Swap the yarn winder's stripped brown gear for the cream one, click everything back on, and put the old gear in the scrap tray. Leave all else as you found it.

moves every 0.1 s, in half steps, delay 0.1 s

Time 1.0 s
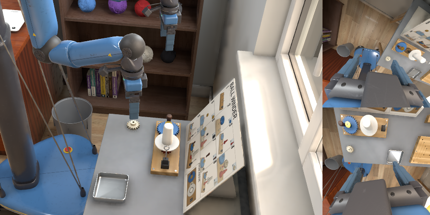C540 R485713507500600500519500402094e414679536 L513703593500600500519500402094e441660623

hold
B500498499
B499491496
B497482491
B495474487
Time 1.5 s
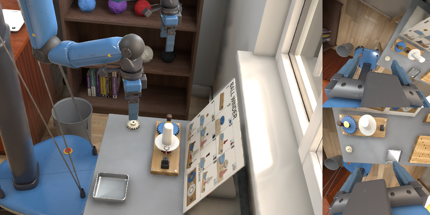C540 R484713504500600499518499402094e414679535 L513703590500600499518499402094e441660621

B494468484
B493462482
B493457479
B492455478
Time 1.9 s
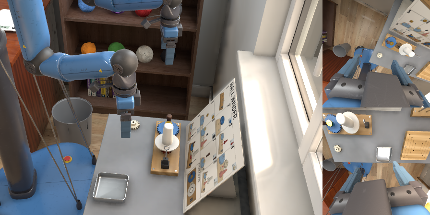C540 R479713482500600500513500401094e412679519 L513703566500600500513500401094e443660604

B492455478
B492456478
B493458479
B493462481
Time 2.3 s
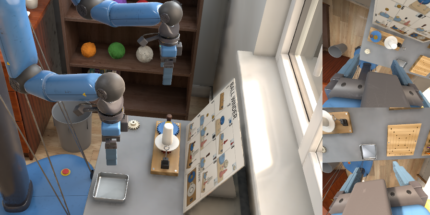C540 R472713455500600500506500400094e407679496 L512703536500600500506500400094e444660579

B494468484
B496475488
B497483492
B499492496
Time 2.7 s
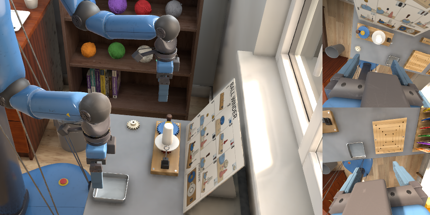C540 R466714437500600501501501400094e402679480 L509703516500600501501501400094e444660561

hold
hold
R501498504
hold
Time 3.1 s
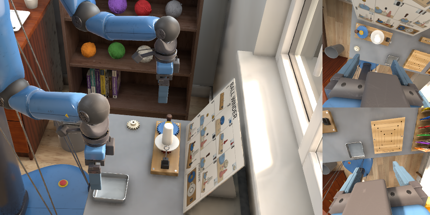C540 R466713437500600500501500400094e402679478 L509703516500600500501500400094e443660558

hold
hold
hold
hold
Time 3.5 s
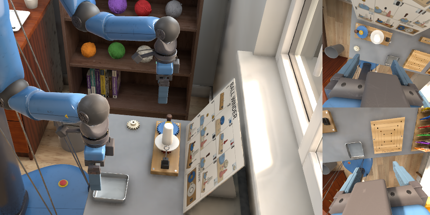C540 R465713436500600500501500400094e402679478 L509703515500600500501500400094e443660558

hold
R501498504500500500495 L500500503500500500485
R507498510498500497500 L495506506
R514500519495500494490 L486516515500500500470
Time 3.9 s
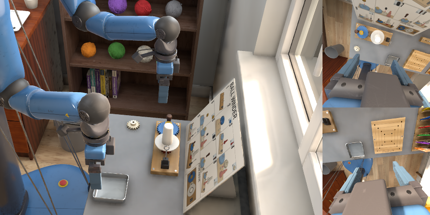C540 R466713437500600500501500400094e402679478 L509703516500600500501500400094e443660558

R526498540 L478532531
R540496562500500497495 L468546548500500500470
R549494578 L462558560
R555496586502500496494 L456564566500500500484
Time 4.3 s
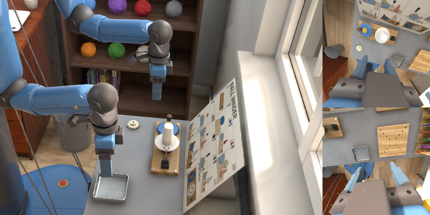C540 R473713448503600498501498400079e401679479 L503711524500600500501500400049e438666564

R557496590 L455566567
R557494590502500499495 L455566564
R556494588503500500500 L455566564
R557496587504500502495 L455566564
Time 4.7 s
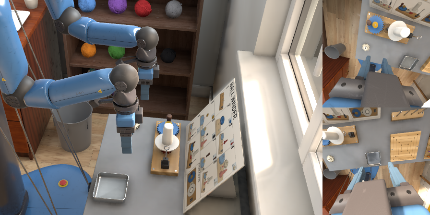C540 R486712468504600498501498400068e407679479 L493726539500600500501500400034e424674574

R559496588 L459560559
R557494590503500500495 L466550552
R555494591502500503500 L475536537
R556494588500500507500 L485522520
